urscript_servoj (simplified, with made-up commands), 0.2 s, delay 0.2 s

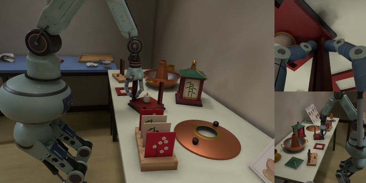R joints 6 24 120 3 27 -143, 397 -39 66, 2 1 -100, -71 71 -1, 15, tips 0 -14 146, 14 8 146, -14 8 147. Torso joints 247. Base. Camera 336 -851 411, 9 92 -37, 100 -7 5
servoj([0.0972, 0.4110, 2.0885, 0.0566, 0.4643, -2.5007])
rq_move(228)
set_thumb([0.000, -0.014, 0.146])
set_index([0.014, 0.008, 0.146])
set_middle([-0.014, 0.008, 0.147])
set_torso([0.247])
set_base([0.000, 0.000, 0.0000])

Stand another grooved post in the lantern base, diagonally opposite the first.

servoj([0.0985, 0.3872, 2.0919, 0.0597, 0.4879, -2.5047])
rq_move(219)
set_thumb([0.000, -0.018, 0.146])
set_index([0.017, 0.009, 0.147])
set_middle([-0.017, 0.010, 0.147])
